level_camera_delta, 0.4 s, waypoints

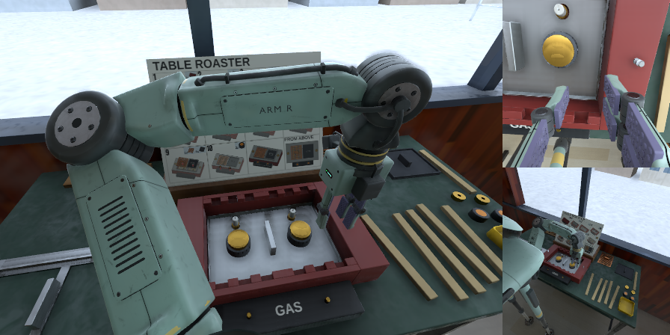R 159 347 260, 0 100 0, 97 0 24, 38. Base. Camera 478, 0 65 76, 100 0 0

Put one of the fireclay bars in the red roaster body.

R621509498500494499500 B500500500
